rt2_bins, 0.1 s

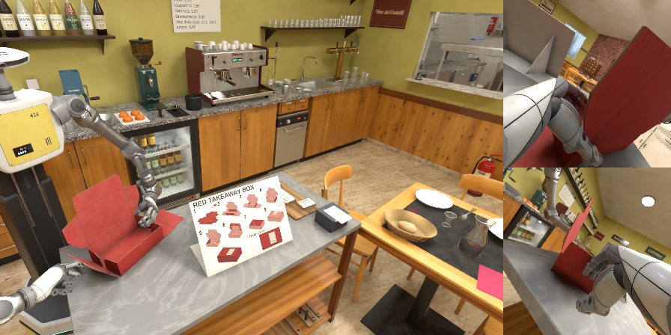R 601 -254 873, 1 59 -81, 1 81 59, 48, tips 13 18 134, 26 83 135, 7 83 135, -11 43 72. L 558 79 874, -4 -96 -28, -97 10 -22, 89, tips 8 13 131, 25 -93 136, 7 -92 135, -8 -88 131. Base. Camera 1434 -615 1723, -36 79 -49, 90 43 3

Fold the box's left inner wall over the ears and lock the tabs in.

0 128 139 133 130 128 128 135 128 128 128 128 128 128 128 128 128 128 128 128 128 128 128 128 128 128 37 128 128 128 128 128 128 128 128 128 128 128 128 128 128 128
